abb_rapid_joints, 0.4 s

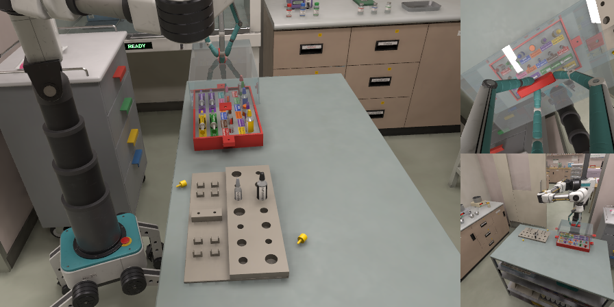R joints 82 45 -73 102 -93 103 42, 482 -149 226, -1 0 -100, -97 -24 1, 33, tips 0 -13 198, 34 22 199, -13 8 199. Torso joints 462. Base. Camera 151 -1183 629, 26 78 -57, 94 -34 -4
MoveAbsJ [82.5,44.7,-72.6,101.9,-92.9,103.1,42.2], vmax, fine, tool0;
g_MoveTo 32.8;
Set_thumb [0.0,-13.4,198.4];
Set_index [33.7,21.8,199.1];
Set_middle [-12.7,7.8,199.1];
Set_torso [462.3];
Set_base [0.0,0.0,0.0];

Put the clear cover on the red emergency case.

MoveAbsJ [78.4,45.1,-73.4,100.0,-93.6,99.2,37.8], vmax, fine, tool0;
g_MoveTo 17.9;
Set_thumb [0.0,8.7,189.6];
Set_index [4.0,3.2,191.0];
Set_middle [17.7,-10.6,184.1];
Set_base [0.1,-0.1,0.0];
